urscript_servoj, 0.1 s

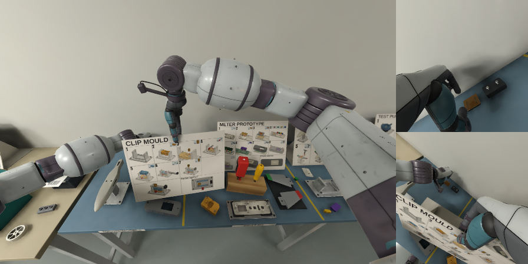R joints 99 23 -78 106 83 -99 74, 561 75 333, -47 -6 -88, 88 11 -47, 0, tips 20 49 153, 28 66 154, 5 67 154. L joints 70 53 -77 91 32 -45 58, 807 310 50, 17 0 -99, -99 1 -17, 23, tips 24 -28 134, 25 -88 135, 8 -54 93. Torso joints 553. Base. Camera 137 -3 686, 79 -3 -61, -4 -100 0
servoj([1.7196, 0.4088, -1.3606, 1.8443, 1.4399, -1.7276, 1.2869]) # right
rq_move(255) # right
set_thumb([0.020, 0.049, 0.153]) # right
set_index([0.028, 0.066, 0.154]) # right
set_middle([0.005, 0.067, 0.154]) # right
servoj([1.2207, 0.9190, -1.3507, 1.5868, 0.5641, -0.7912, 1.0041]) # left
rq_move(205) # left
set_thumb([0.024, -0.028, 0.134]) # left
set_index([0.025, -0.088, 0.135]) # left
set_middle([0.008, -0.054, 0.093]) # left
set_torso([0.553])
set_base([0.000, 0.000, 0.0000])

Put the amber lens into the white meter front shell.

servoj([1.7179, 0.4085, -1.3606, 1.8418, 1.4428, -1.7278, 1.2852]) # right
set_thumb([0.023, 0.076, 0.142]) # right
set_index([0.029, 0.048, 0.146]) # right
set_middle([0.006, 0.059, 0.150]) # right
servoj([1.2032, 0.9116, -1.3547, 1.5724, 0.5363, -0.7694, 1.0213]) # left
rq_move(204) # left
